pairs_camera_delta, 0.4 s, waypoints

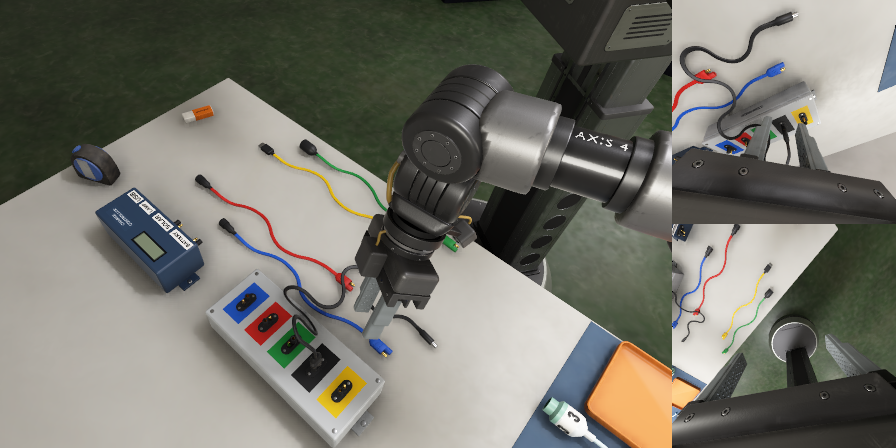R 23 -388 694, -3 60 80, -22 -79 58, 110. L 41 117 592, -31 79 53, 21 60 -77, 34. Camera 660, 3 -60 -80

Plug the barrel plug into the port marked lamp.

R: position x=+0 y=+0 z=+0 | L: position x=+29 y=-4 z=+9 rotation rx=-1.3 ry=+25.7 rz=+4.6
